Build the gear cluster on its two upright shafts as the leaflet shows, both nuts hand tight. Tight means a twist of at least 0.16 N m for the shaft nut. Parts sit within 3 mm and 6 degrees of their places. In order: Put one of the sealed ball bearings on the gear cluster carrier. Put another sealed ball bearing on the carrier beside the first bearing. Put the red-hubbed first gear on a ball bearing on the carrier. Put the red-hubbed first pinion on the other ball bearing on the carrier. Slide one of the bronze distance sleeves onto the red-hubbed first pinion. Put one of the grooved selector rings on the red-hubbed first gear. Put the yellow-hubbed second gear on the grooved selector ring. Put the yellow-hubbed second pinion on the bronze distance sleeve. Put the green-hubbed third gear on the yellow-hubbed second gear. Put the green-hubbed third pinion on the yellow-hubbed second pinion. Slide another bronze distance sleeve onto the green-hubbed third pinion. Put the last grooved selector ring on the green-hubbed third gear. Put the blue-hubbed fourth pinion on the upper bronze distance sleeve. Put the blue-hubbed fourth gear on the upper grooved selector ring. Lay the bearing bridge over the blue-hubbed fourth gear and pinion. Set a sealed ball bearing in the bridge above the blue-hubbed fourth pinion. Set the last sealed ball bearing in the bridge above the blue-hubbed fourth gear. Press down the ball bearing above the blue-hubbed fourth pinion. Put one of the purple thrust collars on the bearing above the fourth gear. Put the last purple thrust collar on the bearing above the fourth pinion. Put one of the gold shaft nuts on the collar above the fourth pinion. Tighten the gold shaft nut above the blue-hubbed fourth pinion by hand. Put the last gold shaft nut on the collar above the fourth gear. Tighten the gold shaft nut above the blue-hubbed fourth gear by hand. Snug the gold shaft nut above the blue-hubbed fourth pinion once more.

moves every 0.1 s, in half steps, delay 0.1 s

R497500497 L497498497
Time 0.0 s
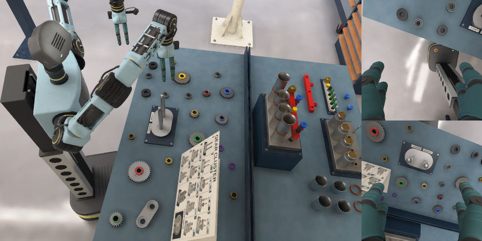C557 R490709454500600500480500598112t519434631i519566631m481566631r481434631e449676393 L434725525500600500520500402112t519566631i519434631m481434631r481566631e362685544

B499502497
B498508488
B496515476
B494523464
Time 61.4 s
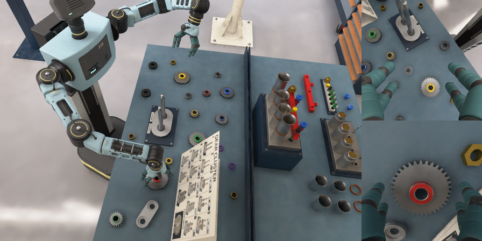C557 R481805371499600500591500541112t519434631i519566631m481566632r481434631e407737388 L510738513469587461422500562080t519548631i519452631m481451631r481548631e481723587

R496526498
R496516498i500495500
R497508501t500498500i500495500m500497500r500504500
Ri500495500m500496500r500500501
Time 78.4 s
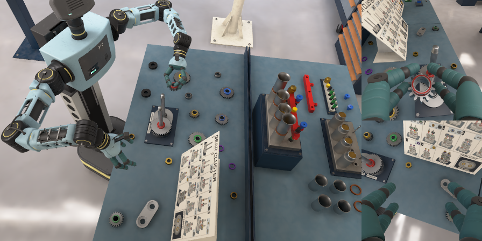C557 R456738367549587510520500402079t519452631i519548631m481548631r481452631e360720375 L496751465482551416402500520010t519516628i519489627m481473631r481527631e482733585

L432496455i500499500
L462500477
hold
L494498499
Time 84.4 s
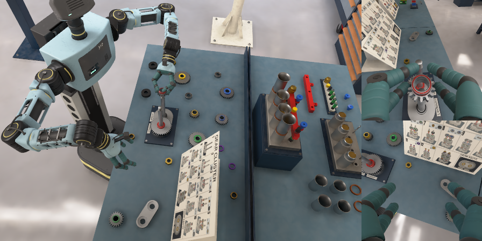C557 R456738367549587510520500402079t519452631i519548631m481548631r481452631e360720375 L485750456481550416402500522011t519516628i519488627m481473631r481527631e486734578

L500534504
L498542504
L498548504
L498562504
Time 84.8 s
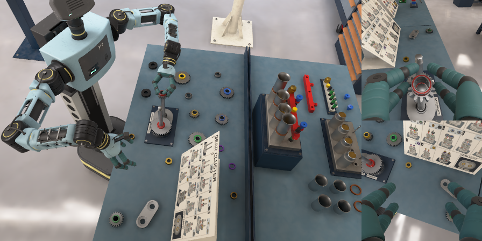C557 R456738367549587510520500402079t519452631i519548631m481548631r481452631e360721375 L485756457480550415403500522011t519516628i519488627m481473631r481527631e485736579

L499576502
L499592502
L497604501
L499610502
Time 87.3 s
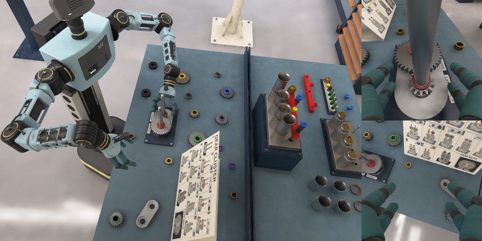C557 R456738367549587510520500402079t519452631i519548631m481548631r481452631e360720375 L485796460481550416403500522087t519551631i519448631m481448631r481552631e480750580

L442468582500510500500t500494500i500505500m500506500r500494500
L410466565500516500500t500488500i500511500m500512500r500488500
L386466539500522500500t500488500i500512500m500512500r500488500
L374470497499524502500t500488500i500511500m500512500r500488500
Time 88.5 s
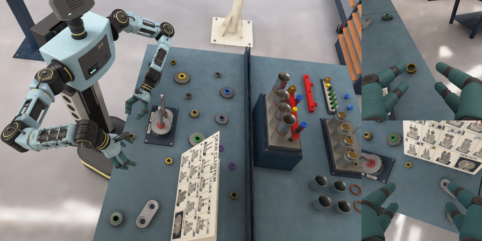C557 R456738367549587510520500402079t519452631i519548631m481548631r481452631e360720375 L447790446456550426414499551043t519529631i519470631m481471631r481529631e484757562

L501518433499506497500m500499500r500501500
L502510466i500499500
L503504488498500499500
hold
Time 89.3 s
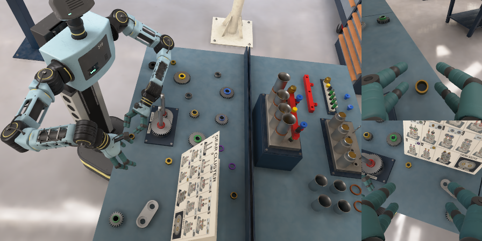C557 R456738367549587510520500402079t519452631i519548631m481548631r481452631e360720375 L447794431452550428417500555043t519529631i519471631m481470631r481529631e483761547

hold
L500500504
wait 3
L497508501
L495518498
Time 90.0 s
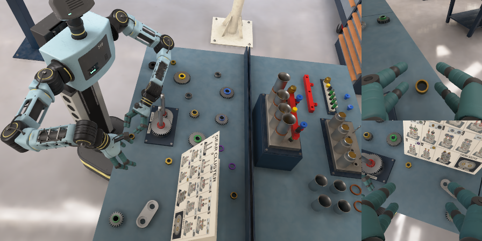C557 R456738367549587510520500402079t519452631i519548631m481548631r481452631e360720375 L447794431452550428417500555043t519529631i519471631m481470631r481529631e483761547

L491536491
L489550486e487518479
L487552485
L488546488t500495500i500506500m500505500r500494500
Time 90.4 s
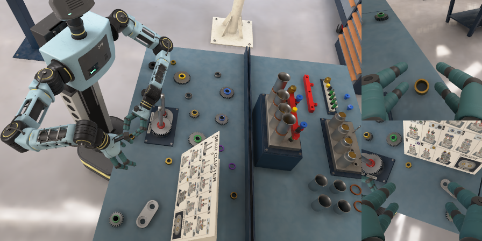C557 R456738367549587510520500402079t519452631i519548631m481548631r481452631e360720375 L446800430452550428417500556043t519529631i519471631m481470631r481530631e482764545

L492532494t500489500i500512500m500512500r500488500
L495520498t500489500
Lt500492500m500508500r500492500
Lt500499500i500503499m500504499r500496499
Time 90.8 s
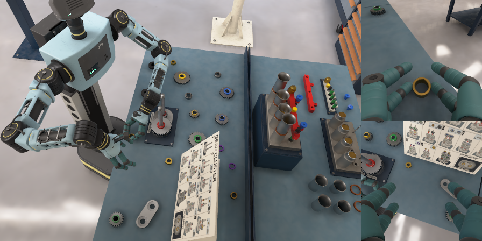C557 R456738367549587510520500402079t519452631i519548631m481548631r481452631e360720375 L444806427452550428417500556025t519520631i519480631m481478631r481522631e480766542

L499500502t500498499i500506498m500509497r500491497
Lt500498498i500507497m500510496r500489496
Lt500497498
hold
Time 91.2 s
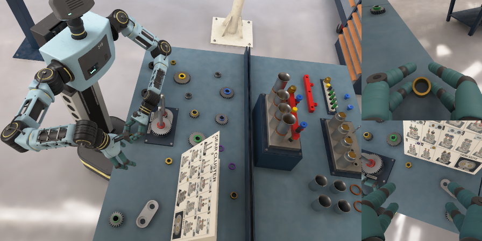C557 R456738367549587510520500402079t519452631i519548631m481548631r481452631e360720375 L444807427452550428417500555015t519517630i519486629m481479631r481521631e479767542

hold
Lm500510497
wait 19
L501488503
L503474503500498500500
L508442508499496502500
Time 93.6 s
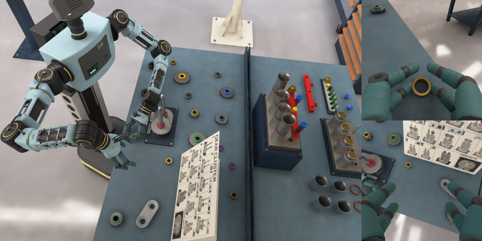C557 R456738367549587510520500402079t519452631i519548631m481548631r481452631e360720375 L444806427452550428417500555010t519515629i519489628m481479631r481521631e480767542

L515414515500492500500
L528388526500486500500
L539374535500482500500e535442544
L551368542499480502500e532438551
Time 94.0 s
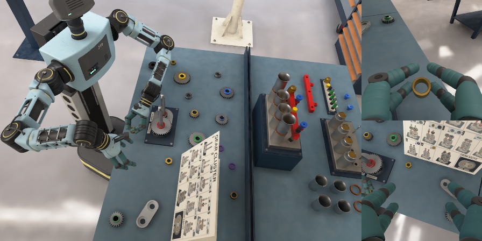C557 R456738367549587510520500402079t519452631i519548631m481548631r481452631e360720375 L448791430457551425413500550010t519515629i519489628m481479631r481521631e484761546

L560372548499480502500e528436556
L566376553498480499500
L573382558498480499500
L581390564500478500500
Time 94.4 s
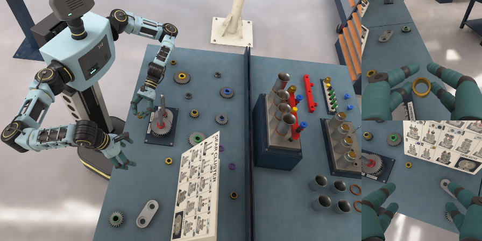C557 R456738367549587510520500402079t519452631i519548631m481548631r481452631e360720375 L459768438467550420408500538010t519515629i519489628m481479631r481521631e489750556

L587402569499476502500
L593424572499472502500
L591446571500472500500
L576470560500476500500
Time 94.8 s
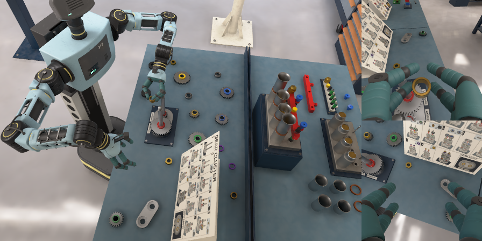C557 R456738367549587510520500402079t519452631i519548631m481548631r481452631e360720375 L475752450479550416403499523010t519515629i519489628m481479631r481521631e488741570

L555488544500480500500
L531498525
hold
hold
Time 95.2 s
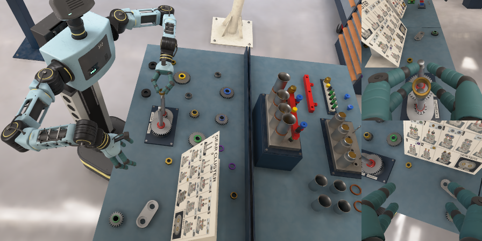C557 R456738367549587510520500402079t519452631i519548631m481548631r481452631e360720375 L485750457488550414401499513010t519515629i519489628m481479631r481521631e485737579

L499500502
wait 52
L498504504
L498512504
L498524504
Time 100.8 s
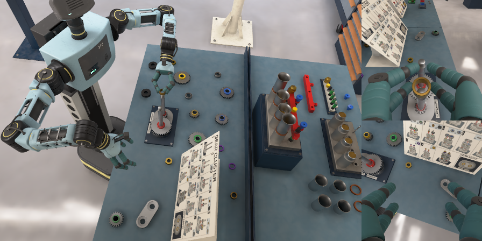C557 R456738367549587510520500402079t519452631i519548631m481548631r481452631e360720375 L485750457489550414401499513010t519515629i519489628m481479631r481521631e485737579

L498532504498500499500
L498540504e495506502
L497548503
L497558503
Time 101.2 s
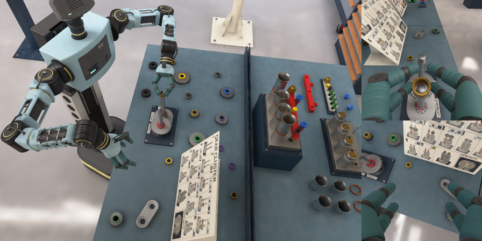C557 R456738367549587510520500402079t519452631i519548631m481548631r481452631e360720375 L485756457489550414401500513010t519515629i519489628m481479631r481521631e484739580

L498570504
L499586502
L499598502
L497604503
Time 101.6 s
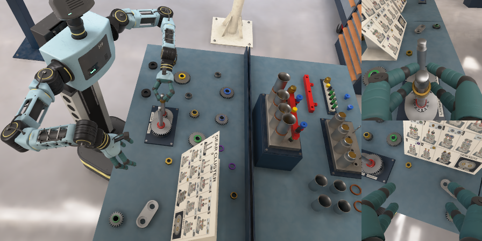C557 R456738367549587510520500402079t519452631i519548631m481548631r481452631e360720375 L485768457489549414401500513010t519515629i519489628m481479631r481520631e482742581

L498602504
L498586504
L499566502
L498540504
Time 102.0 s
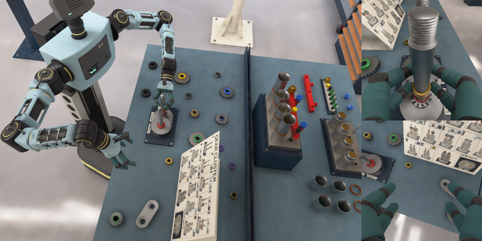C557 R456738367549587510520500402079t519452631i519548631m481548631r481452631e360720375 L485786457489549414401500513010t519515629i519489628m481479631r481521631e481748580

L499520502t500501500m500509497r500491497e502502495
L499508502t500507502i500492502m500502499r500498499
L499502502t500519503i500478504m500488501r500512501
Lt500525502i500470503m500479500r500521500
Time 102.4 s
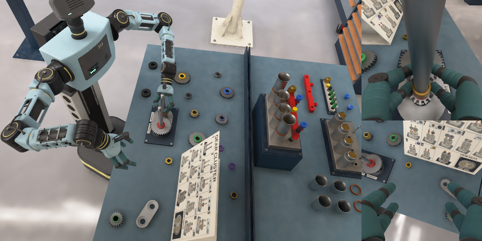C557 R456738367549587510520500402079t519452631i519548631m481548631r481452631e360720375 L485791457489549414401500513013t519517629i519488628m481479631r481521631e480750579

Lt500521500i500475501m500479500r500521500
hold
Lm500494500
Lt500501500
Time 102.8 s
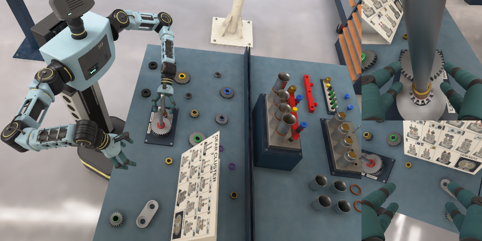C557 R456738367549587510520500402079t519452631i519548631m481548631r481452631e360720375 L485791457489550414401500513067t519542631i519459631m481459631r481541631e480749579

hold
hold
R499508517502492496500 L499496513
R498520534501482494500t500505500i500496500m500496500r500504500 L502492525501500498500
R499540567503466488500 L511482544
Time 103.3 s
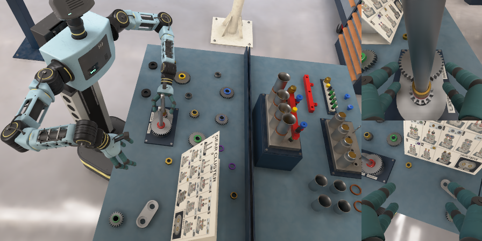C557 R456738368549587511521500402079t519452631i519548631m481548631r481452631e360720375 L485791457489550414401500513070t519544631i519457631m481457631r481543631e480749579

R498554598505454485500i500496500m500496500r500504500 L524470559504498500500
R499564620507446484500 L550450559509498500500
R500566633509446484500t500505500i500492500m500491500r500509500 L576430551514496498500
R502566639511448485500t500502500i500497500m500497500r500503500 L597412538519496497500
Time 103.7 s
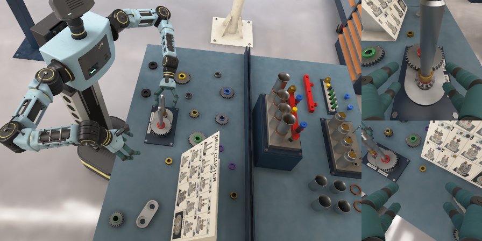C557 R456747383551582525544499410071t519457631i519544631m481544631r481456631e355723376 L489787466490552415401500512071t519543631i519457631m481457631r481543631e478744586

R503564641513450486500t500507500i500491500m500491500r500509500 L607400534522494499500
R503562641514452489500t500498500i500502500m500502500r500498500 L609392535524494500500
R503560641513454490500 L605386540525492498500
R500558642513454490500 L598384550525492498500
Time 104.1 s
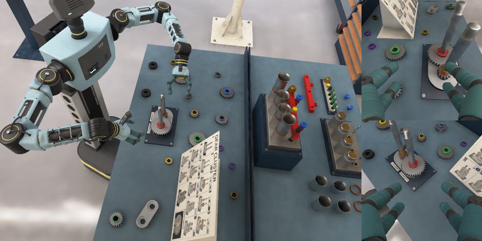C557 R457758407547576545569500428060t519462631i519538631m481538631r481462631e356727376 L508771473493562422400500509071t519543631i519457631m481457631r481543631e480737586

R502558643513456490500 L589384561528490497500
R502556643515456491500e567538501 L574388579529490498500e522452479
R502556643514458493500 L557396593531490499500
R502554643514458493500 L534414611533490499500
